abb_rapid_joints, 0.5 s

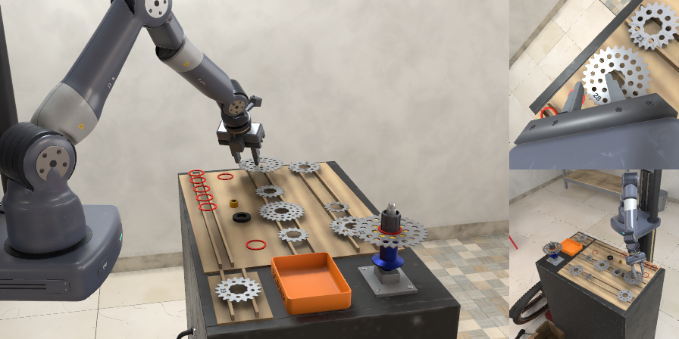R joints -48 50 80 31 25 129, 423 479 58, 14 48 -87, 96 -28 0, 43. Torso joints 583. Base. Camera 508 -1065 624, -4 93 -36, 100 4 -1
MoveAbsJ [-48.0,50.4,80.2,30.9,25.3,128.9], vmax, fine, tool0;
g_MoveTo 42.6;
Set_torso [583.1];
Set_base [0.0,0.0,0.0];

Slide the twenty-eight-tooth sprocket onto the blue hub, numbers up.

MoveAbsJ [-36.0,42.3,85.8,34.9,32.4,116.0], vmax, fine, tool0;
g_MoveTo 32.8;
Set_base [0.0,0.1,0.0];
